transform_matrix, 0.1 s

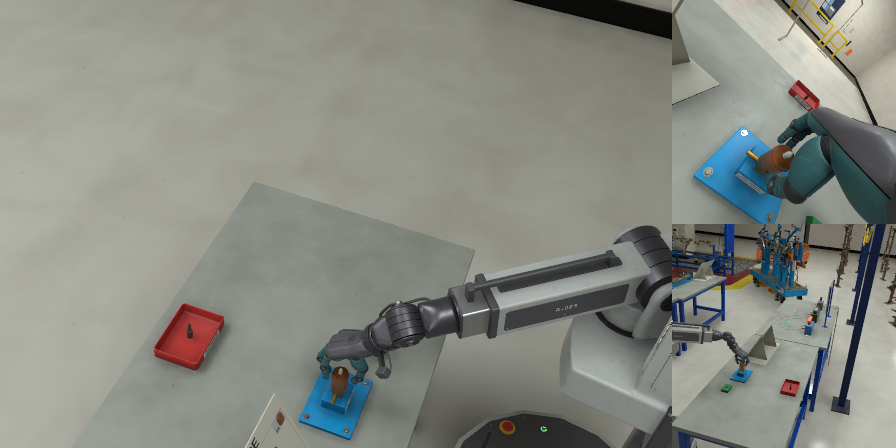R 535 378 928, -1 -1 -100, 98 20 -1, 46, tips 15 17 122, 24 78 123, 6 78 123, -8 31 77, -18 32 69. Camera 158 1344 2378, 29 -66 -70, -88 -47 8
matrix: -0.198 0.980 -0.010 0.535 0.980 0.198 -0.007 0.378 -0.005 -0.011 -1.000 0.928; gripper: 0.046; thumb: 0.015 0.017 0.122; index: 0.024 0.078 0.123; middle: 0.006 0.078 0.123; ring: -0.008 0.031 0.077; little: -0.018 0.032 0.069

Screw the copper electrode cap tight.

matrix: -0.588 0.809 -0.002 0.536 0.809 0.588 0.001 0.377 0.002 -0.001 -1.000 0.928; ring: -0.009 0.031 0.077; little: -0.018 0.032 0.070
